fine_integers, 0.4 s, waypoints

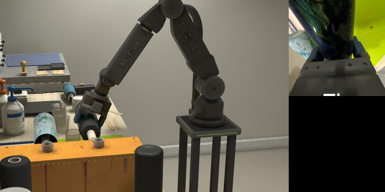R 435 -57 918, 41 -1 -91, -91 3 -41, 74. Camera 620 1566 1502, -23 -93 -28, -97 23 1
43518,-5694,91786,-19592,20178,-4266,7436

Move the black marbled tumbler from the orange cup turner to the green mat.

42907,-16414,92311,-19412,20206,-4048,6442
